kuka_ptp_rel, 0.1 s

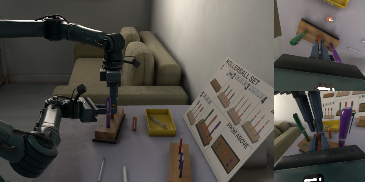R joints 51 4 -90 88 -29 -74 -89, 530 105 81, 96 19 -19, 20 -98 1, 13. L joints 86 24 -88 78 -94 90 -132, 532 106 121, 0 1 -100, -12 -99 -1, 11. Torso joints 326. Base. Camera 369 -802 548, 25 89 -39, 97 -25 5

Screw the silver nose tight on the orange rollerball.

R: GRIP(0.4)
L: PTP_REL {A1 -0.02, A2 -0.03, A3 0.02, A4 -0.20, A5 0.10, A6 -0.04, A7 -3.45}
L: GRIP(0.0)
